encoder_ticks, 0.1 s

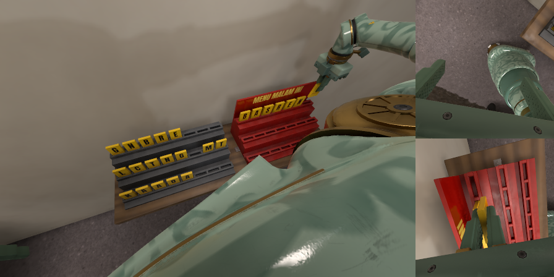R joints 68 100 -84 70 -112 86 -126, 230 -750 1045, -4 -12 -99, -95 33 0, 8. L joints 114 80 -119 135 115 -97 84, 311 328 1070, 0 0 -100, 0 -100 0, 110. Torso joints 429. Base. Head -38 56. Camera 94 -44 1454, 44 -34 -83, -61 -79 0
2819,3191,1098,2844,779,3030,617,8,3341,2953,694,3583,3361,945,3008,110,429,0,0,2048,1617,2684

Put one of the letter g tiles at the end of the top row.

2807,3131,1082,2703,824,3000,542,0,3341,2952,693,3582,3361,945,3007,110,429,0,0,2048,1617,2684
